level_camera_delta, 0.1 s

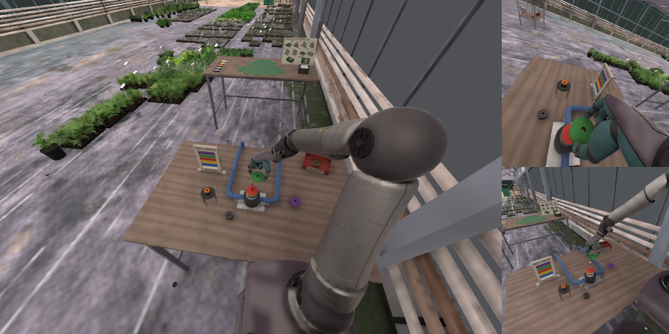R 29 563 447, -14 96 -23, -85 0 53, 31, tips 14 14 125, 15 76 125, 6 45 63, -10 43 56, -22 42 51. Base. Camera 778, 0 75 66, 100 0 0

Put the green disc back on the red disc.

R475510501500494501485t501519497i502482496m500500500r500500500l500500500 B500500500
